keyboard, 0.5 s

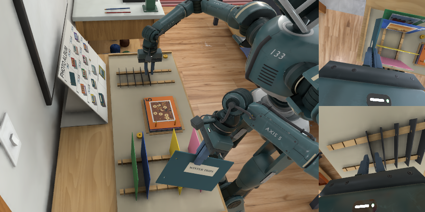R -7 839 1101, -1 100 -1, -99 -1 -17, 18. L 143 649 457, -35 92 -18, -16 14 98, 3. Base. Camera 884, 4 70 72, 100 -5 0

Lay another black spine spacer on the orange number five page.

R> a1 f8 s1 i1 x18 L> x3
